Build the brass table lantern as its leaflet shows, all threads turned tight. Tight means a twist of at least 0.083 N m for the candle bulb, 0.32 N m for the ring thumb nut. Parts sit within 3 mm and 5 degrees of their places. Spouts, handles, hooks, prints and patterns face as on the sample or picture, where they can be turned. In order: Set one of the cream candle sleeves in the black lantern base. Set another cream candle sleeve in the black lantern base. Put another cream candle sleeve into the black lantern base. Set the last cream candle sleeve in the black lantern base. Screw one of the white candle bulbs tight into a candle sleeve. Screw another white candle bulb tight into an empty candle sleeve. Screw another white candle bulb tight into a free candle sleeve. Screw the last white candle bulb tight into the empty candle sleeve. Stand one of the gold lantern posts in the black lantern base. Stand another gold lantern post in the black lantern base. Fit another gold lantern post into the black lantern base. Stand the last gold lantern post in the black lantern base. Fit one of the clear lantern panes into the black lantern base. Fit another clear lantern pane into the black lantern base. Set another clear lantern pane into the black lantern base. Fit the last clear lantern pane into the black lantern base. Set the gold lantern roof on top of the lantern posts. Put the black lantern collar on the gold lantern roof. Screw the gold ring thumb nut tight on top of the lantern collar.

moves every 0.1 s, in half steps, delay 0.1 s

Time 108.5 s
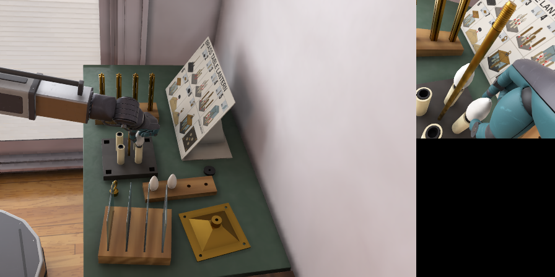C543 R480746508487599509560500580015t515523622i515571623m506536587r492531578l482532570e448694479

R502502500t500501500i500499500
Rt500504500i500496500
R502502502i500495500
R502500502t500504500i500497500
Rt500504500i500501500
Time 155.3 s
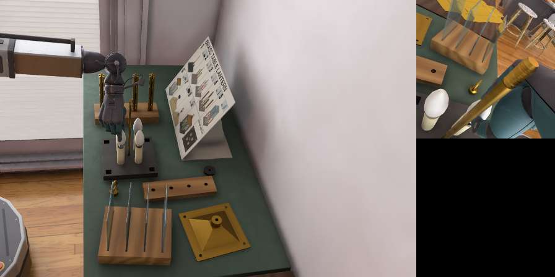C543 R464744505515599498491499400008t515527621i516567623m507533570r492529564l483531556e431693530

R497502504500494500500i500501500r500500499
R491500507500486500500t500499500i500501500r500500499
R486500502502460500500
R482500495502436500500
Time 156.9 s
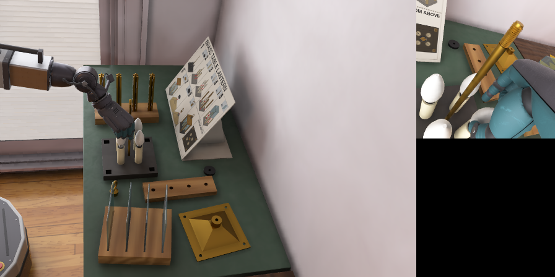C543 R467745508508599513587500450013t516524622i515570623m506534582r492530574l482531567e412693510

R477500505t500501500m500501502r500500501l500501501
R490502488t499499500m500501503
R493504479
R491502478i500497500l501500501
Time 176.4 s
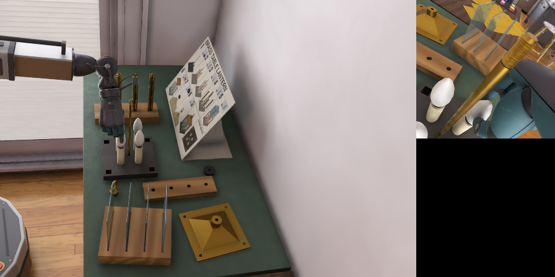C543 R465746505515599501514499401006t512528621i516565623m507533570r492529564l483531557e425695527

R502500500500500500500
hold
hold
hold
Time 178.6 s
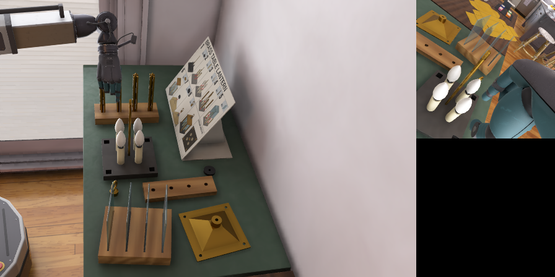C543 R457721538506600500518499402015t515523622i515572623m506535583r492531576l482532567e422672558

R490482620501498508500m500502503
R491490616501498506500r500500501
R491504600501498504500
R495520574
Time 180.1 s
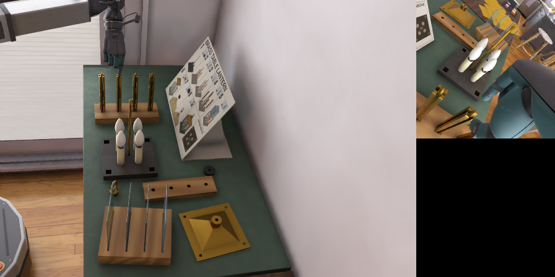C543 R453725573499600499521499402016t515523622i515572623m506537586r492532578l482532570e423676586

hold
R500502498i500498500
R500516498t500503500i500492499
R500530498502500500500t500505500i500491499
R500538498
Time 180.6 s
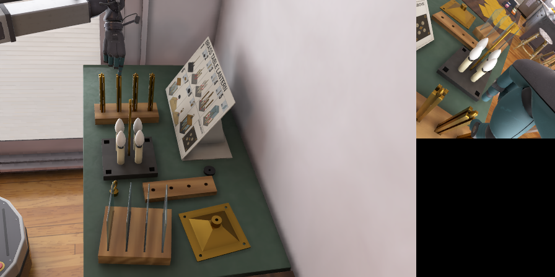C543 R453728573499600499521500402012t515525622i515567623m506537586r492532578l482532570e423679586

R500538498t500504500i500498500
R500530498t500504500i500499500
R502520498t500504500i500497499
R502510498t500504500i501496499
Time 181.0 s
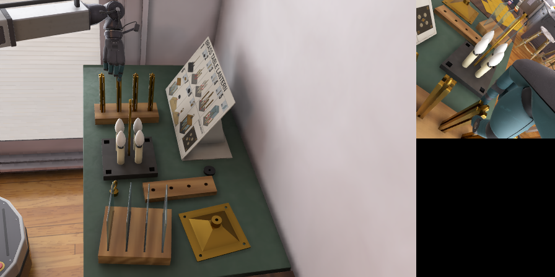C543 R453735573499600500521500402005t515530622i516563622m506537586r492532578l482532570e423684585

Rt500502500i500501500
Rt501503499i500501501m500499500r500499499
Rt501508497i500495499m500498496r500499496l501499497
Rt501510496i501490498
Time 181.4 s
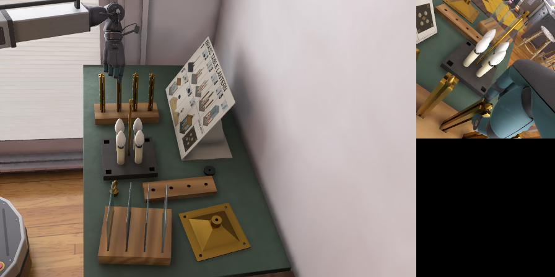C543 R453736573499600500521500402003t515532622i516563622m506536586r492531578l482532570e423685585

Rm500498496r500499496l502499496
R500500500t501510497i502488497m500498496r500499496l502500496
Rt501512497i502488497m500498496r500499496l502500496
Rm500499496r500499496l501499496
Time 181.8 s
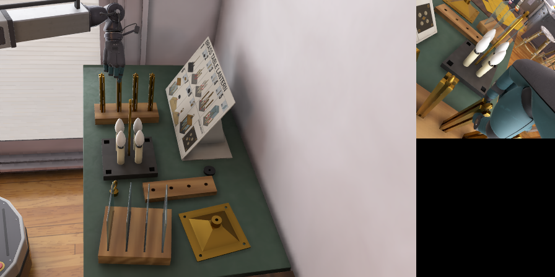C543 R453736573499600500521500402000t515533621i516561622m506533581r492530573l483531564e423685585

Rm500499496r500499496l500499496
R502490498m500499496r500499496l500499496
R502474498m500499496r500499496
R503460496m500499496r500499496l501501498
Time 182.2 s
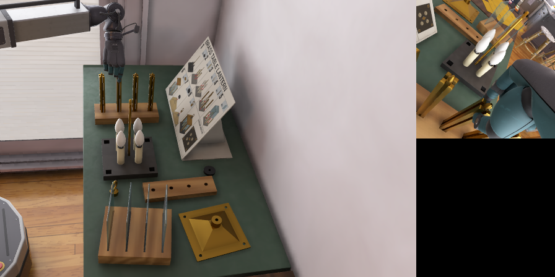C543 R453734573499600500521500402000t515533622i516561622m507532576r492529569l483530559e423682585

R503454496
R510454485m500500497r500500497l500501499
R525456469
R542460450
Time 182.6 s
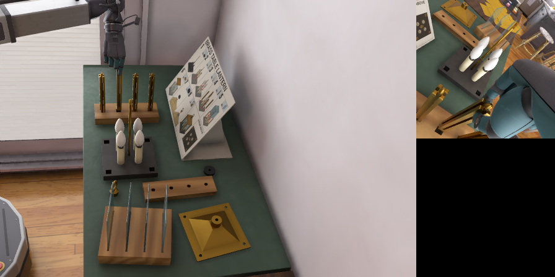C543 R454724571499600500521500402000t515533622i516561622m507532572r492528566l483531557e425674583

R554464435m500501498r500501498
R566470423
R573480416
R576488410
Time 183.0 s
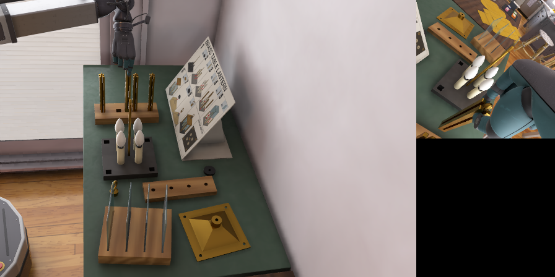C543 R467717556498600500521501402000t515533622i516561622m507533570r492529564l483531557e438668569

R575492406
R570496399
R562502394
R553506391
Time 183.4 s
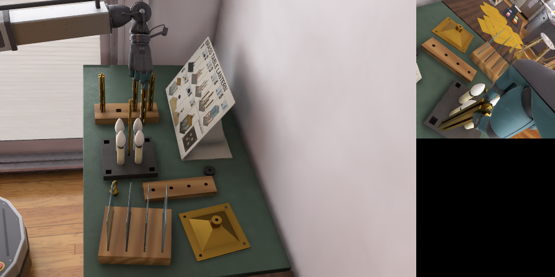C543 R483716534498600501521501402000t515533622i516561622m507533570r492529564l483531557e452668550

R541512391
R529520399
R520526408
R513530425
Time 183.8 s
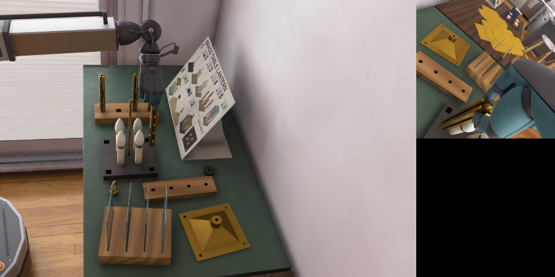C543 R491719511498600501521501402000t515533622i516561622m507533570r492529564l483531557e458671531

R508534445
R506534462
R503530478
R500522490
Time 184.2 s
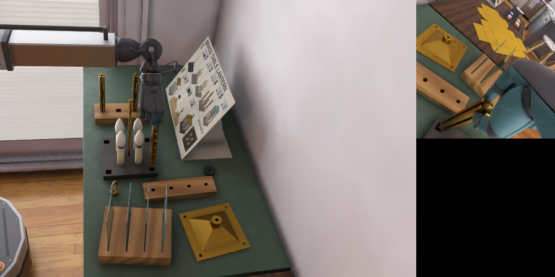C543 R493727500499600501521501402000t515533622i516561622m507533570r492529564l483531557e459678523

R500518500
R499514504
R500508502
hold
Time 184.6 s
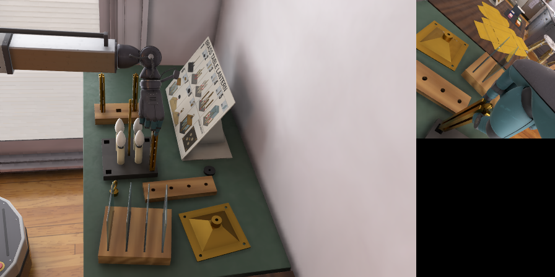C543 R492731500499600500521501402000t515533622i516561622m507533570r492529564l483531557e458680523

hold
hold
hold
hold
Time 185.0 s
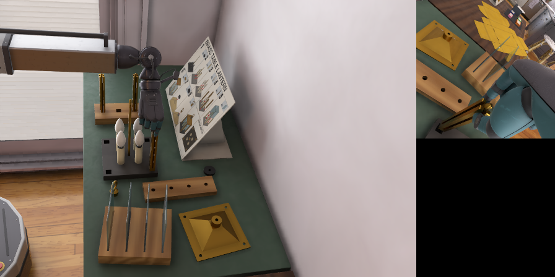C543 R492731499499600500521501402000t515533622i516561622m507533570r492529564l483531557e458680523

R500498502
hold
hold
hold
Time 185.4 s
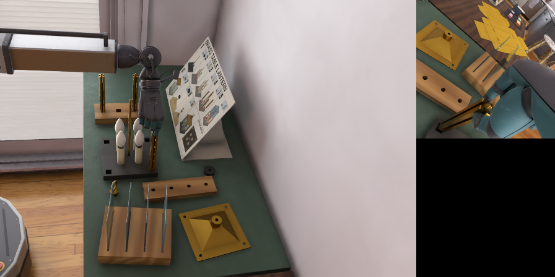C543 R492731500499600500521501402000t515533622i516561622m507533570r492529564l483531557e458680523

R500500500
R502502502
R501504504
R501504504
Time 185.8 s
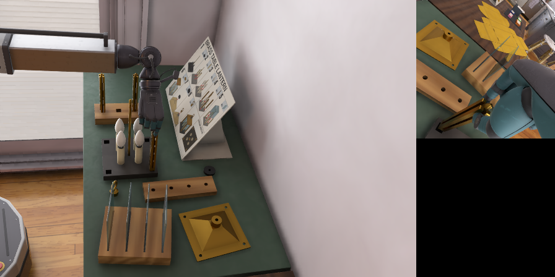C543 R492731500499600500521501402000t515533622i516561622m507533570r492529564l483531557e458681524

R502504502
R502504502
R500504502
hold
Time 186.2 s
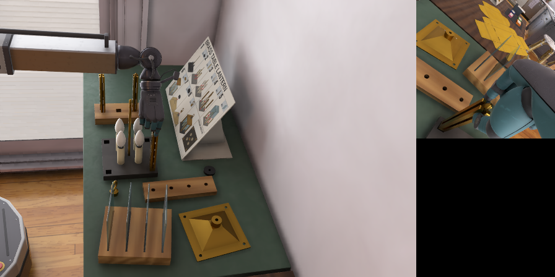C543 R493732501499600500521500402000t515533622i516561622m507533570r492529564l483531557e459682524

R500504500
hold
R502506500
R502508500
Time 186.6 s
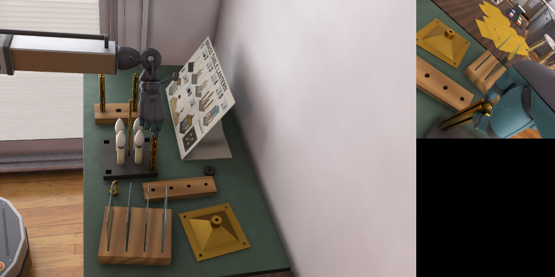C543 R492733501499600500521500402000t515533622i516561622m507533570r492529564l483531557e459683524

R500510500
R500510500
R500510500
R500510500
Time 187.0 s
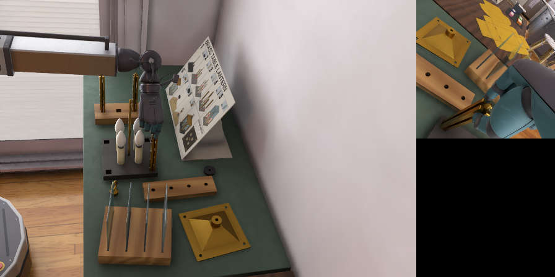C543 R492735501499600500521500402000t515533622i516561622m507533570r492529564l483531557e459685524

hold
hold
R502504498t501509497i501492498
R502506498t500503499i500497499
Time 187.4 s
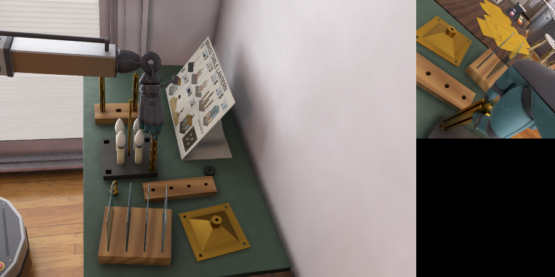C543 R492736501499600500521500402000t515533622i516561622m507533570r492529564l483531557e459685524

Rt500499500i500501500r500500499
R500500500r500500501
R500482500t500499500r499500500
R500462500t500499500i500501500r500500499
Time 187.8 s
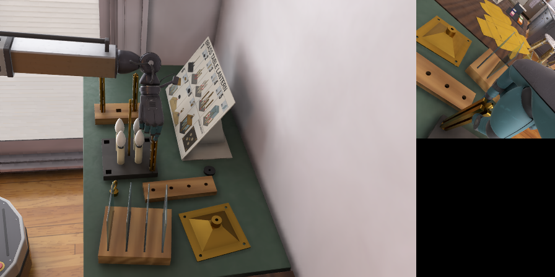C543 R492735501499600500521501402001t515531622i516563622m507533570r492529565l483531557e458684524

R500454502t500497500i499503501r500500499
R499452506t500494500i499507501m500500504r500500503l500500504
R495454519500498500500t500492500i499508501m500501505r499501507
R488458539t500495500m500502511r499501505l500500509
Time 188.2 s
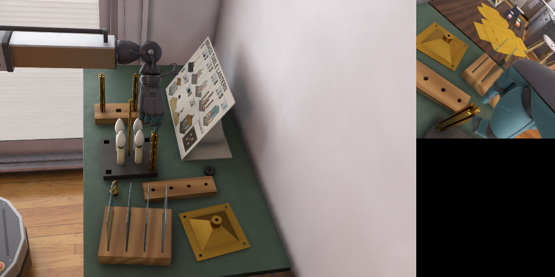C543 R492725503499600500521501402010t515526622i515569623m507533573r492529568l483531560e458675526

R480464566m500501506r500500503l500499507
R473472587500498500500m500500507r500501503l499501507
R467478600m500501506r500501503l500501505
R461484609r500501503l500502504
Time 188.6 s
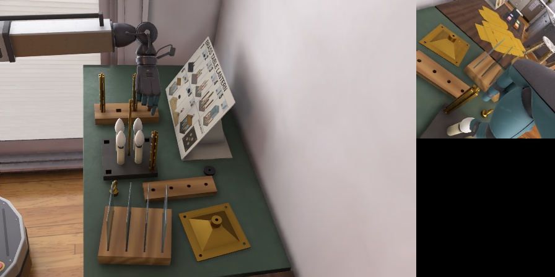C543 R486718521499600500522500403014t515523622i515572623m507534582r492530574l482531567e452670541

R461490613r499501503
R463494614m500501502l500501502
R464498616500502500500m499502502
R464500616r500500501
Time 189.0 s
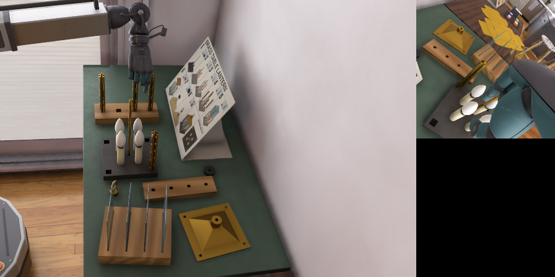C543 R477716546500600499522499402015t515523622i515572623m506536586r491531578l481532570e444668564

R465504612m500501501
R466510608l501500501
R472522591
R480532568
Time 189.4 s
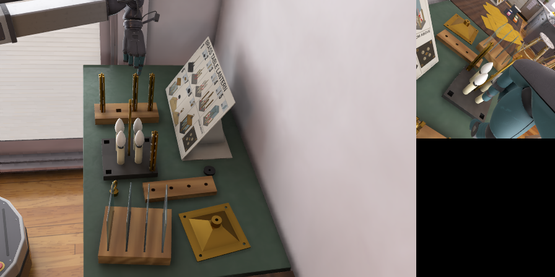C543 R470719570500600499521499402016t515523622i515572623m506537587r491531579l482532571e438670584

R488534541
R495532519
R499520506
hold
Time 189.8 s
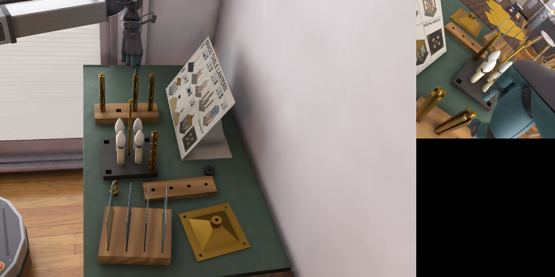C543 R468725576500600499521499402016t515523622i515572623m506537587r491531579l482532571e437676590

hold
hold
hold
R503500496
hold
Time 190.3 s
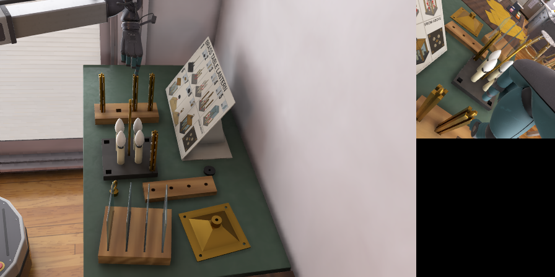C543 R468725576500600500522500402016t515523622i515572623m506537587r491531579l482532571e437676589

hold
hold
hold
hold
R502516498500502502500t500501500i500495500
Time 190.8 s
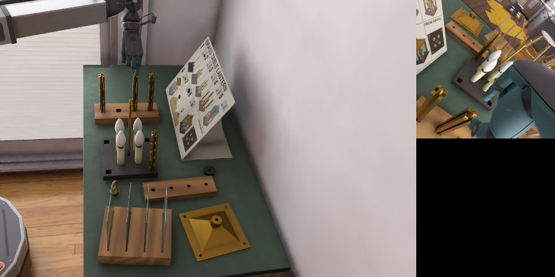C543 R468725576500600500522500402016t515523622i515572623m506537587r491531579l482532571e437676589

R502530500t500505500i501491499
R502538500t500505500
R500540500t500505500
R500532500t500504500i500499500
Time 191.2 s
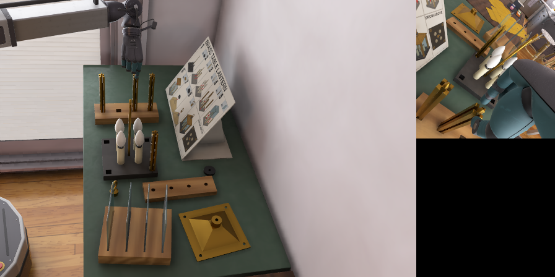C543 R468733576499600499521500402007t515528622i516563622m506537587r491531579l482532571e438683590

R502518498t500504500i500501500
R502510498t500505500i499500500
Rt500505500i500497500
Rt500505500i501495499
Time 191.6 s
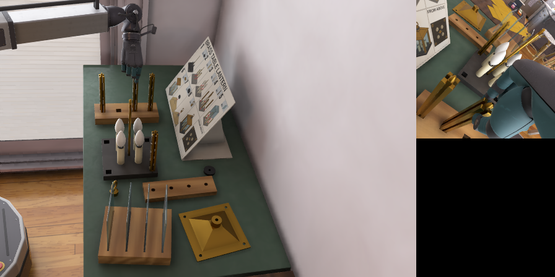C543 R468736576499600499521500402002t515533622i515564622m506537587r491531579l482532571e438685590

Rt500503499i500497500r500500499
Rt501507497i501493499m500499497r500499497l501500498
Rt502512495i502488497m500498496r500499496l502499496
Rm500498496r500499496
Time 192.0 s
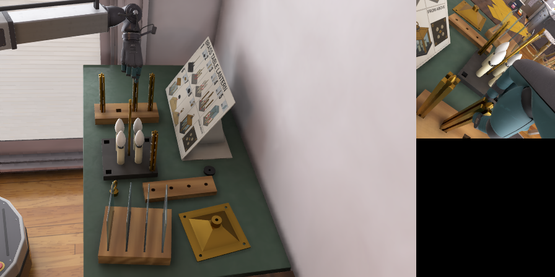C543 R468736576499600499521500402000t515534622i516562622m506536584r491531577l482532568e438685590

Rt501513495i502488497m500498496r500499496l502499496
R500496498m500498496r500499496l501499496
R500480498m500499496r500499496l501499496
R500464498t501512496m500499496r500499496l501500496
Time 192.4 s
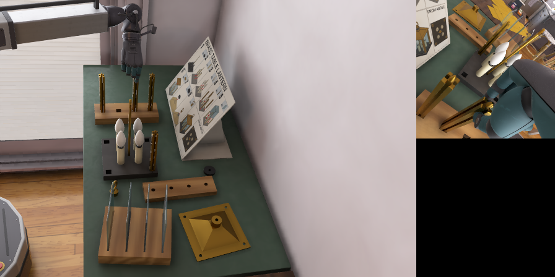C543 R468734576499600499521500402000t515534622i516562622m507533579r492530572l483530563e438684590

R503456496m500499496r500499496l501500497
R503454492t502512496m500499496r500499496l501500497
R510456475m500499496r500499496
R519458454m500499496r500500496l500501498
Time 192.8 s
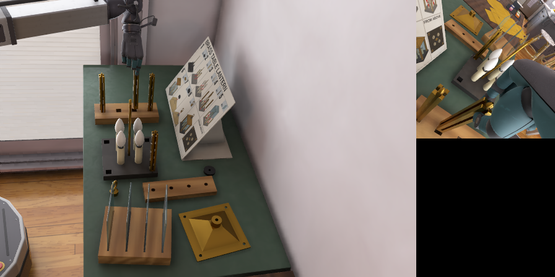C543 R469725574499600499521500402000t515534622i516562622m507532575r492528568l484530559e438675588

R530464432
R537472417m500500497r500500497l500501499
R540484407
R541498403m500501498r500500497
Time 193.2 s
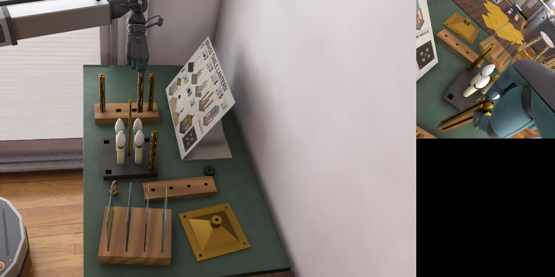C543 R476719557499600500521500402000t515534622i516562622m507532571r492528566l483531557e445670572

R538512409
R534522420
R527532439
R518536458
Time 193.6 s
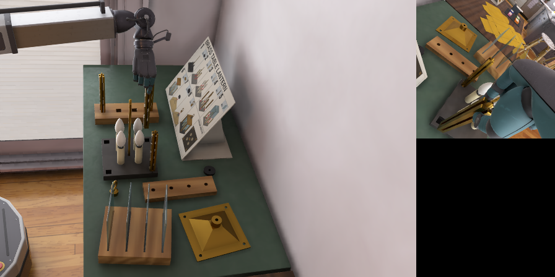C543 R484723539498600500521500402000t515534622i516562622m507533570r492528565l483531556e451674557

R512532475
R506524489
R502520498
R500518502
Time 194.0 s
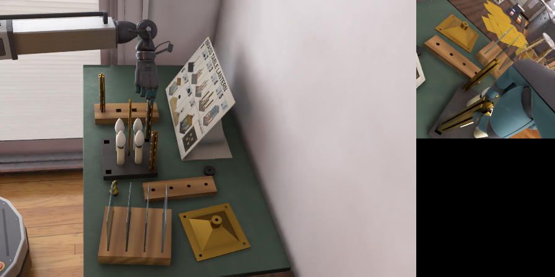C543 R485730536499600500521500402000t515534622i516562622m507533570r492528565l483531556e452680555

R500512502
hold
R500498500
hold
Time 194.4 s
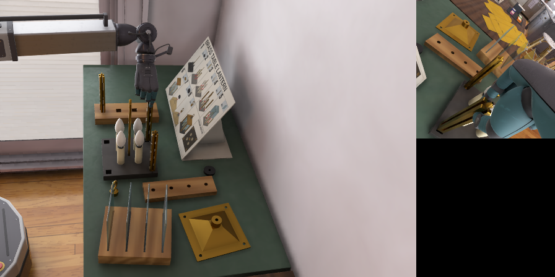C543 R485731536499600500521500402000t515534622i516562622m507533570r492528565l483531556e452681555

hold
hold
R500500500
hold
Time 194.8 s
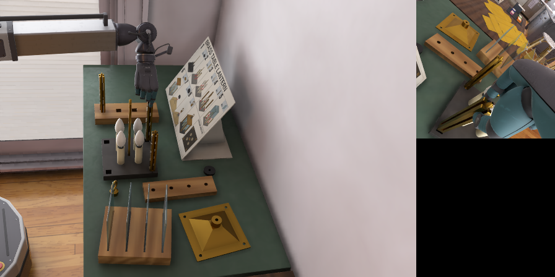C543 R485731536499600500521500402000t515534622i516562622m507533570r492528565l483531556e452681555

hold
hold
hold
R500500500
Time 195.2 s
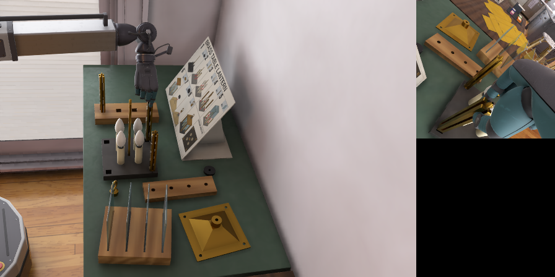C543 R485731537499600500521500402000t515534622i516562622m507533570r492528565l483531556e452681555

hold
R498502500
R498502500
R500502500
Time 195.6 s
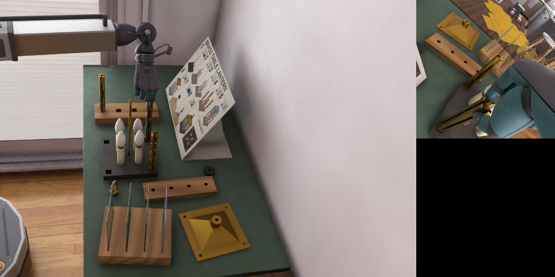C543 R484732537499600500521500402000t515534622i516562622m507533570r492528565l483531556e452681555

R500502500
R500504500
R500504500
R502504500
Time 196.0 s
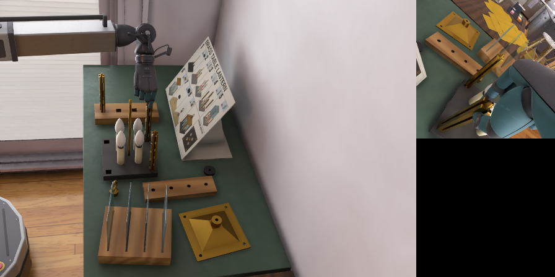C543 R484733537499600500521500402000t515534622i516562622m507533570r492528565l483531556e452682555

R502506498
R500508498
R500508500
R500510500
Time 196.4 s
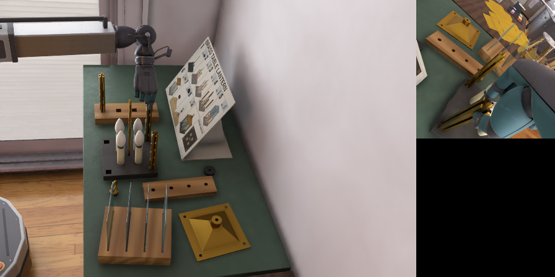C543 R484734537499600500521500402000t515534622i516562622m507533570r492528565l483531556e452684555

R500510498
R502508498
R502506500
hold
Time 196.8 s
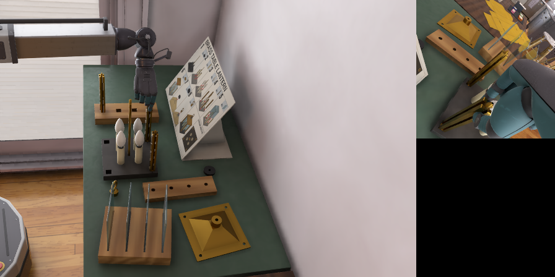C543 R485736537499600500521500402000t515534622i516562622m507533570r492528565l483531556e452685555

Rt503512496
hold
hold
R500500498t501506498i501494499r500500499
